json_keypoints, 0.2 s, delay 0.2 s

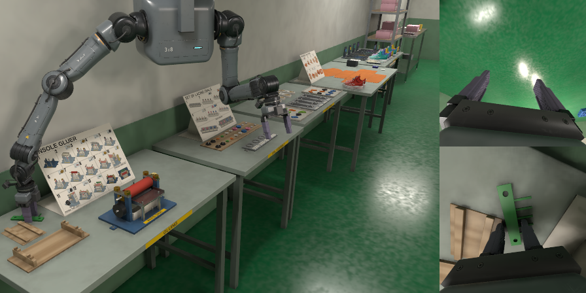R 92 -689 16, 0 0 -100, -86 51 0, 37. L 417 280 332, 34 8 -94, 2 100 10, 94. Base. Camera 1657 -688 908, -81 45 -38, 48 88 2
{"right": {"points": [92.3, -688.7, 136.0, 116.7, -703.3, 16.0, 68.0, -674.4, 15.9]}, "left": {"points": [376.0, 269.5, 443.8, 418.3, 336.3, 337.0, 416.3, 222.9, 326.1]}, "base": [0.0, 0.0, 0.000]}

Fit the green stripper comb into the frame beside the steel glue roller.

{"right": {"points": [92.1, -688.8, 136.1, 104.8, -696.7, 16.1, 79.4, -681.5, 16.0]}, "left": {"points": [375.9, 269.4, 443.6, 418.1, 336.1, 336.7, 416.2, 222.6, 325.9]}, "base": [-0.1, 0.0, 0.000]}
